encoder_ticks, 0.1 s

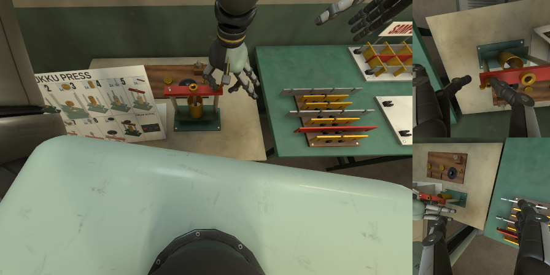R joints 151 53 -126 103 -71 45 -149, 515 -254 1145, 15 38 -91, 42 -86 -29, 126, tips 0 -75 145, 23 74 147, 0 74 147, -23 74 147. L joints 127 13 -104 113 -71 31 98, 415 1 1000, 0 0 -100, 5 100 0, 33, tips 0 25 144, 23 -100 131, 0 -26 147, -23 -103 129. Torso joints 647. Base. Head 9 69. Camera 109 6 1347, 35 6 -93, 15 -99 0
3762,2646,616,3219,1241,2560,356,126,0,-75,145,23,74,147,0,74,147,-23,74,147,3495,2195,867,3333,1243,2405,3165,33,0,25,144,23,-100,131,0,-26,147,-23,-103,129,647,0,0,2048,2145,2831

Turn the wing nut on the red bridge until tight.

3762,2645,615,3217,1241,2560,354,126,0,-75,145,23,74,147,0,74,147,-23,74,147,3489,2195,851,3300,1235,2405,3152,37,0,29,145,23,-103,129,0,-26,147,-23,-103,129,646,0,0,2048,2145,2831
